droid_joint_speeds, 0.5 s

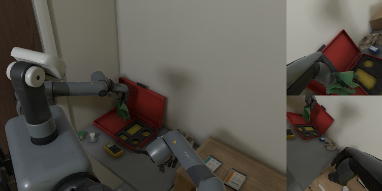R joints 69 50 -76 115 -132 58 -124, 445 43 997, 1 -1 -100, 84 55 1, 20, tips 17 28 124, 25 66 125, 6 65 125, -14 65 121. L joints -16 77 -1 102 60 -33 17, 515 555 975, 14 3 -99, -99 -3 -14, 0, tips 15 -35 124, 24 -50 125, 6 -49 125, -13 -48 121. Torso joints 752. Base. Camera 5 -552 1855, 41 71 -57, 87 -50 0

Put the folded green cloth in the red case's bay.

[0.00, 0.00, 0.00, 0.01, 0.00, 0.01, 0.01, 0.79, 0.000, 0.000, 0.000, 0.000, 0.000, 0.000, 0.000, 0.000, 0.000, 0.000, 0.000, 0.000, 0.13, -0.48, -0.01, -0.40, -0.80, 0.02, 0.45, 1.00, 0.000, 0.000, 0.000, 0.000, 0.000, 0.000, 0.000, 0.000, 0.000, 0.000, 0.000, 0.000, 0.000, 0.000, 0.000, 0.000]
